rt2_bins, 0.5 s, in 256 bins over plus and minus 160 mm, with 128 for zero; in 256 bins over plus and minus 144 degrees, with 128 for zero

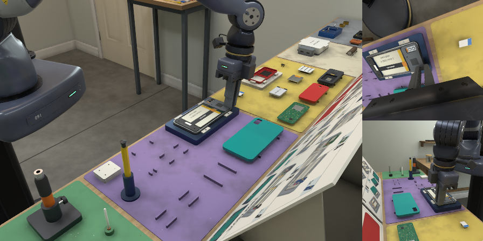R 557 249 38, -4 -14 -99, 32 94 -15, 11. Base. Camera 713 -456 449, -33 77 -55, 92 38 -1

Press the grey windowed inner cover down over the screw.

0 128 128 128 128 128 128 232 128 128 128
